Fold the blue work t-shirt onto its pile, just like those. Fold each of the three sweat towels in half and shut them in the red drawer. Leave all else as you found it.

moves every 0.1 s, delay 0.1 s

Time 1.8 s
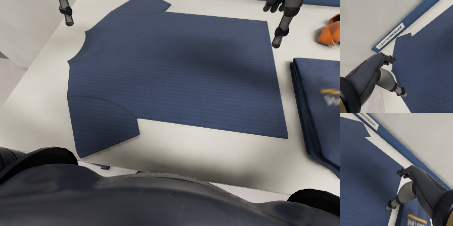C564 R557554324500600500516500599096t515488623i521606624m504606625r487607622l472604602e625530270 L448555341500600500485500401096t515512623i521394624m504394625r487393622l472396602e379545290 E509564

hold
E491497
E467490
E433480
E400470
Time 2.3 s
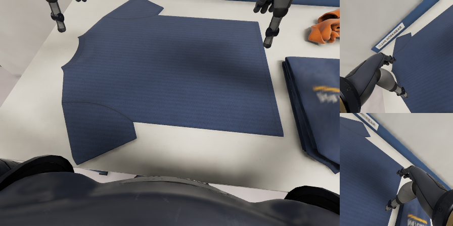C563 R550554327500600500509500600096t515488623i521606624m504606625r487607622l472604602e621530278 L440555337500600500492500400096t515512623i521394624m504394625r487393622l472396602e375545280 E505563

E377463
E368460
E374462
E396469
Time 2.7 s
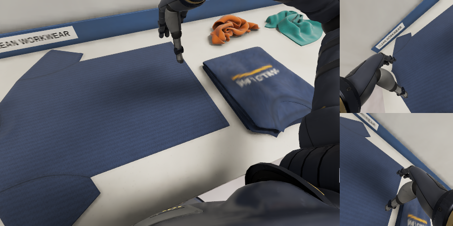C553 R487559335500600500452500588096t515488623i521606624m504606625r487607622l472604602e574534334 L390559282500600500549500413096t515512623i521394624m504394625r487393622l472396602e367549198 E471553

E430479
hold
hold
hold
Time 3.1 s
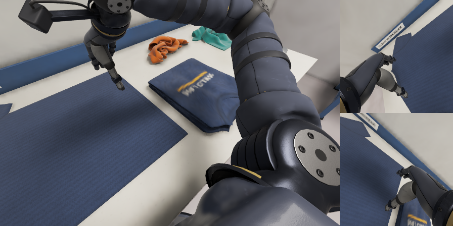C549 R461560327500600500433500574096t515488623i521606624m504606625r487607622l472604602e546536347 L380561253500600500568500427096t515512623i521394624m504394625r487393622l472396602e377551166 E457549

hold
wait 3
E490493
E465474
E433451
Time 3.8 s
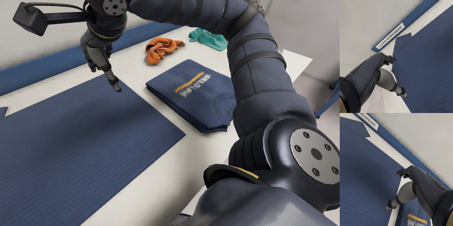C548 R459561326500600500431500572096t515488623i521606624m504606625r487607622l472604602e543537348 L379562250500600500570500428096t515512623i521394624m504394625r487393622l472396602e379551163 E456548

E407433
E399427
E411436
E441457
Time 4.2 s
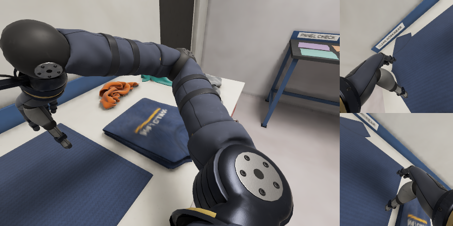C532 R424568301500600500409500541096t515488623i521606624m504606625r487607622l472604602e494544352 L379569201500600500591500459096t515512623i521394624m504394625r487393622l472396602e410559120 E434532

hold
hold
hold
hold
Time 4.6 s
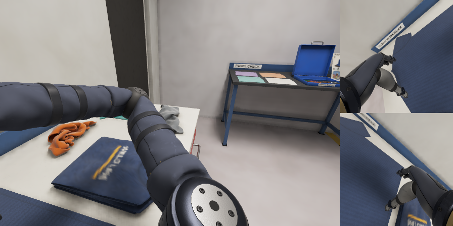C526 R413571288500600500404500527096t515488623i521606624m504606625r487607622l472604602e475547350 L383572183500600500596500473096t515512623i521394624m504394625r487393622l472396602e427562107 E426526

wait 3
R500497500 L500497500
R500493500e500493500 L500493500e500493500
R500487500e500486500 L500487500e501486499
R501482500e500481500 L501482500e501481499
